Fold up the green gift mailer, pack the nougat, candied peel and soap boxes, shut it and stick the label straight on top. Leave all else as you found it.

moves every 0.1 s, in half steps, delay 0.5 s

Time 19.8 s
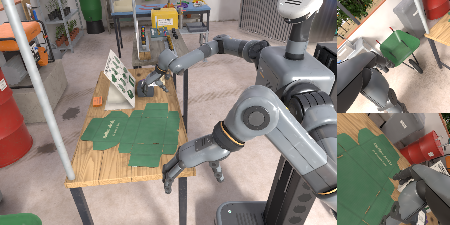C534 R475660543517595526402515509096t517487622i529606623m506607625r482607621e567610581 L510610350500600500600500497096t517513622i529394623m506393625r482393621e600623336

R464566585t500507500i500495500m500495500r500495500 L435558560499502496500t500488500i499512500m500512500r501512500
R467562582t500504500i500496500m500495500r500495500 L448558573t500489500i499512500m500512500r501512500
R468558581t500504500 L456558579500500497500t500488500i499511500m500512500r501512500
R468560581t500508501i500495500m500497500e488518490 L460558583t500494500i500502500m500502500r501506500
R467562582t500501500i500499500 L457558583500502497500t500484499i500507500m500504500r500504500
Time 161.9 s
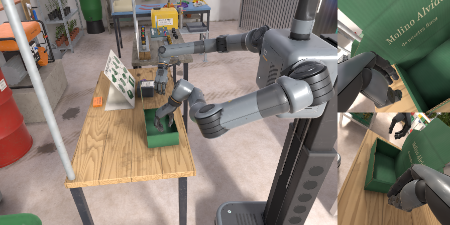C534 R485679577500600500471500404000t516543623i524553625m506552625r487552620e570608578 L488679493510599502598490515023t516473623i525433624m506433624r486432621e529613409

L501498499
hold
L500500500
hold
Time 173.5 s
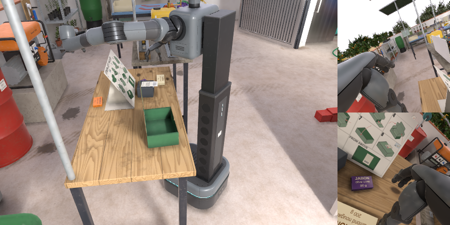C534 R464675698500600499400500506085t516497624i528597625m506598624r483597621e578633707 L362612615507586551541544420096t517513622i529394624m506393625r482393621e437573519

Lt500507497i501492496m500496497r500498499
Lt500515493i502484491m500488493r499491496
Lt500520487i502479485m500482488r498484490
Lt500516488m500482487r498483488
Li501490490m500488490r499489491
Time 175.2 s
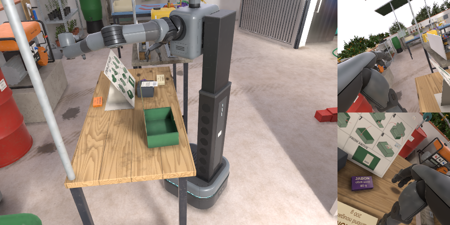C534 R464675698500600499400500506085t516497624i528597625m506598624r483597621e577633707 L361625613509586550535544417096t517532610i531376612m506374612r480374608e434580521

R556586451501486501500 L502608490487508507500
R545566461501488501500 L507608493478502509500
R522532480500494500500 L514606495473496512500
L519606496470492512500
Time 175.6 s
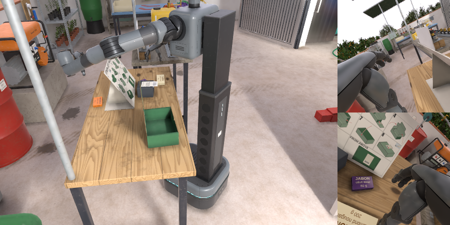C534 R466678696500600500400500504085t516497624i528597625m506598624r483597621e581633705 L359652609513588546522543412096t517527614i531380614m506376613r480377611e429597530

L520608498468492513500
L516584499474494510500
L509538498
L503506500
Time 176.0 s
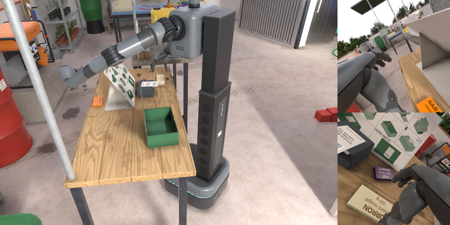C534 R475692688500600500400500495085t516497624i528597625m506598624r483597621e588634700 L359673607512592537516535408096t517530613i531378613m506376614r480377611e428605536

L500498500499500501500
hold
hold
hold
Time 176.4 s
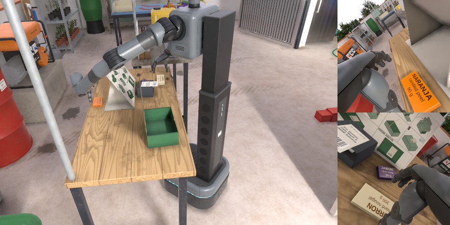C534 R476693687500600500400500494085t516497624i528597625m506598624r483597621e588634700 L362695605503598517519516403096t517530613i531378613m506377614r480377611e429610537

hold
L501498501
hold
L499500501
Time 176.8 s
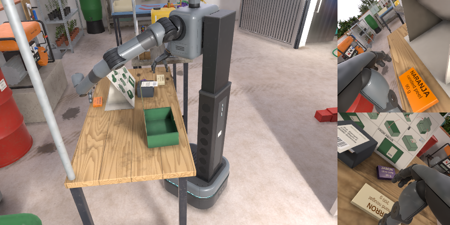C534 R476693687500600500400500494085t516497624i528597625m506598624r483597621e588634700 L362696605502599515519515403096t517530613i531378613m506377614r480377611e429609537

hold
hold
R499542501 L526530517489498502500t500499500r500501500
R499582501 L548560532479494503500i500501501m500501501
R500588503 L544570530480496502500t500500501
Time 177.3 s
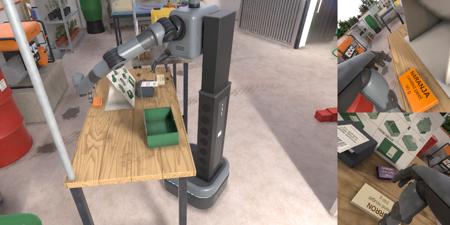C534 R476693687500600500400500494085t516497624i528597625m506598624r483597621e588634700 L362696605502599515519515403096t517530613i531378613m506377614r480377611e429609537

R501568501 L525560515487498504500
R500538500 L510536505
hold
L501500499500500500500
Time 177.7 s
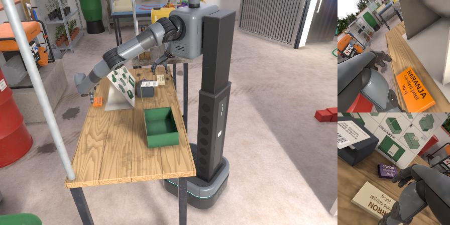C534 R476699687500600500400500494085t516496624i528597625m506598624r483597621e588635699 L366701608501600510520509403096t517530613i531378613m506377614r480377611e429609538

Lt499507496
Lt499507496
hold
Rt500501500i500498500m500497500r500498500 Lt500500499i500503502m500503502r500502502
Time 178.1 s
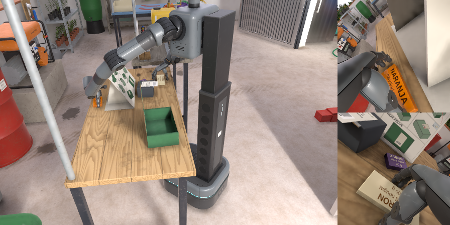C534 R476711687500600500400500494085t516496624i528597625m506598624r483597621e586640695 L370711611499600502522502403096t517523618i531379614m506377615r480378611e428613541

Rt500503500i500496500m500495500r500496500 Lt500496501i499505504m500505504r500504503
Ri500496500m500495501r500496500 Li499505504r500504503
Rt500503500i500496500m500495501r500496500 Lt500498501i499506503m500505503r500505503
Rt500503500i500496500m500495500r500496500 Li499507504m500505503r500504503
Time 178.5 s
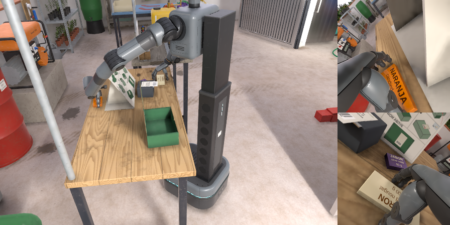C534 R476711687500600500400500494085t516496624i528597625m506598624r483597621e586640695 L370711610499600501522502403096t517527615i531379614m506377615r480378611e428613541

Ri500496500m500495500r500496500 Lt500500499m500505503r500504503
Rt500502500i500496500m500495500r500495500 Lt500497500i500504502m500505503r500504503
R500500500t500502500i500496500m500495500r500495500 Lt500495502i499505503m500505503r501505503
Rt500502500i500496500m500495500r500495500 Lt500495503m500505503r501505503
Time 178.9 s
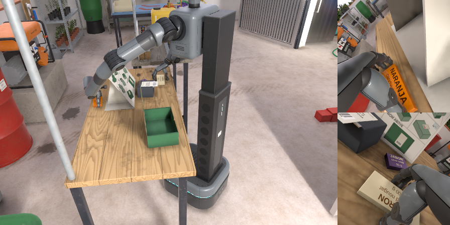C534 R476711687500600500400500494076t517500624i528592625m506592625r483593621e586640695 L370711610499600502522502403096t517524617i530385618m506383619r481382614e428613541

Rt500502500i500496500m500500499r500495500 Li499505502m500506502r501505503
Rt500502500i500496500r500495500 Lt500501499i500501500m500506501r501505502
Rt500502500i500496500r500495500 Lt500501499m500506501r501506501
Rt500502499i500495499r500501500 Lr500505500
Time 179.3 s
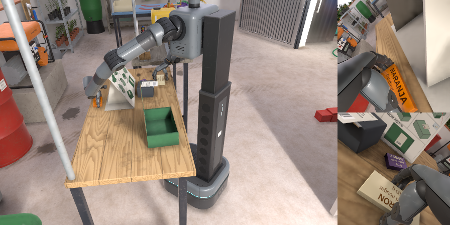C534 R476711687500600500400500494068t517502624i527588625m506587625r484588621e586640695 L370711610499600502522502403096t517522617i529390621m506388622r481387618e428613541

Rt500503500i500495500 Li500499500m500504501r500505500
Rt500504500i500501500 Lr500499500
Rt500505500i500497500m500498500r500499500
Rt501515499i499491499m500495500
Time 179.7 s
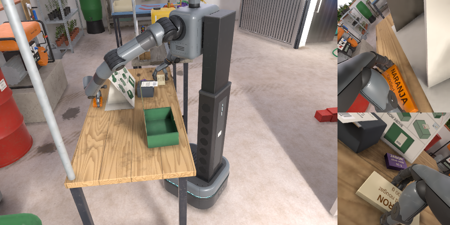C534 R476711687500600500400500494063t517505624i527583625m506586624r484582621e586640695 L370710611499600502522502403096t517520618i529393623m506392624r482394621e428613541

Rt501524497i499485498m500493499r500497500 Lt500495502i500505502m500500501r500501500
Rt502525497i499484498m500494499r500496499 Lt500485505i499510504m500503501r500502501
Rt502527496i498480497m500493499 Lt500477506i499515504m500507501r500504501
Rt503527496m500493499r500496500 L500504500t500476505i499516504m500509501r500505501
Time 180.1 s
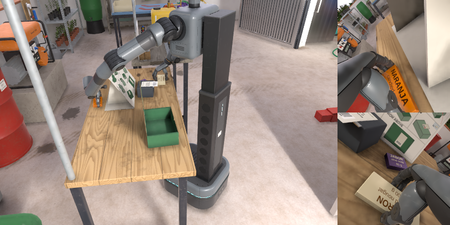C534 R476711687500600500400500494061t517507624i527581625m506586624r484583621e586640695 L370710611499600502522502403096t517522617i529391622m506393624r482396621e429613541

Rr500496500 Li499517505
Lt499479504i499518505
Lt499480504i499519505r500507502
Li499519505
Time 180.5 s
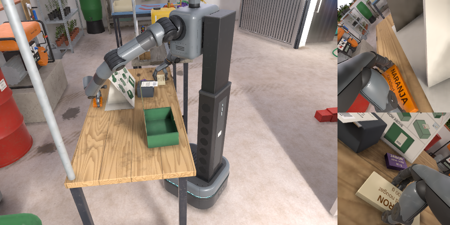C534 R476711687500600500400500494055t516510624i527581625m506582624r484582621e586640695 L370710610499600502522502403096t517517619i529393623m506393624r482395621e429613541

hold
hold
hold
R497498500
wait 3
R500474500 L496482498
R500446500 L490458495501500499500
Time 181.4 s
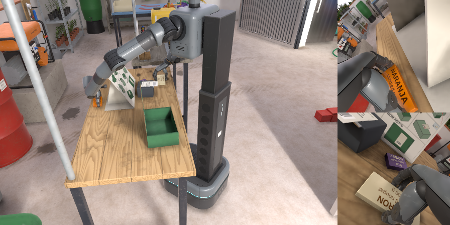C534 R476711687500600500400500494055t516509624i527580625m506581624r484581621e586640695 L370710611499600502522502403096t517516620i529393623m506394624r482395621e428612541

R500424497 L481434491506500497500t500480504i499518505r500506501
R500412497t504528496 L478426482509502495500
R488408492500504500500 L473414476510508496500
R471416486500510500500 L474410469510514496500
R449428477500518500500 L476406465509522495500
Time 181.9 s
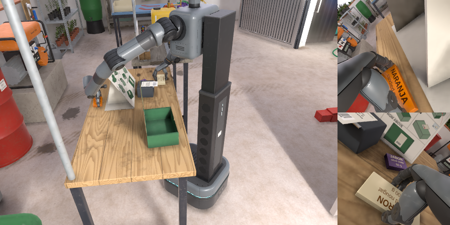C534 R476709687500600500400500494055t516509624i527580625m506581624r484581621e586639696 L370709610499600501522501403096t517516620i529393623m506395624r482395621e428611541

R430440469499524499500 L482404462507528496500
R419448463500526500500 L486402461506532497500
R422454463500526500500 L490404460504534496500t500481504i499518505
R450470475500518500500 L492402461504534496500
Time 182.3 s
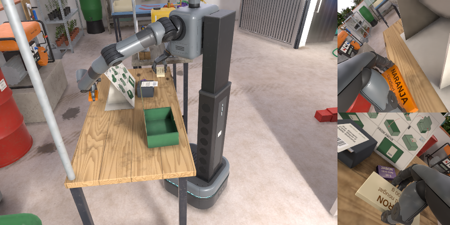C534 R475692687500600500400500496055t517509624i527580625m506581624r484581621e587635700 L366693607502600507520506402096t517516620i529393623m506395624r482395621e427603536

L494402464503534497500
L508406473501534499500
L526410487503532500500
L542416502501530501500
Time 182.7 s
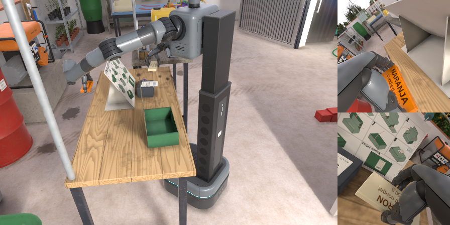C534 R459677680500600500401500514055t517509624i527580625m506581624r484581621e567645696 L362670598506599512498512401096t517516620i529393623m506395625r482395621e427593533

L558422512500528503500e515446475
L567424520498526504500
L573424523498526504500
L575424526498528504500
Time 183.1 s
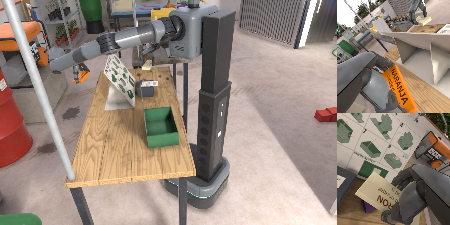C534 R454675677500600500402501520055t517509624i527580625m506581624r484580621e564646695 L362652592510599512476514404096t517517620i529393623m506395625r482395621e426589534

L568430524498526504500t500482504i499518505r500506502
L543456514500516503500
hold
hold
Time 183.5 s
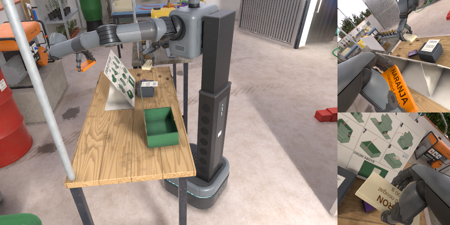C534 R454675678500600500402500520055t517509624i527580625m506581624r484580621e564646695 L373635594509599511456514411096t517517620i529393623m506395625r482395621e429578529

L499500501
B499500501
B495500506
B488500517
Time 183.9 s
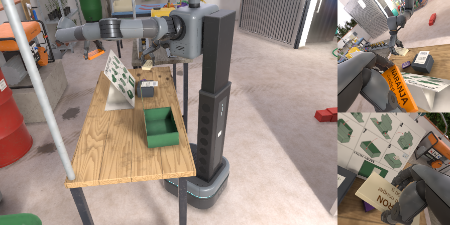C534 R455675678500600500402500520055t517509624i527580625m506581624r484580621e564646695 L386622598507599508441511420096t517517620i529393623m506395625r482395622e433571525

B480499534
R505494493 L505496490 B472498552
B465497566
R502494490 L505498487t501483504r500505501 B459496576
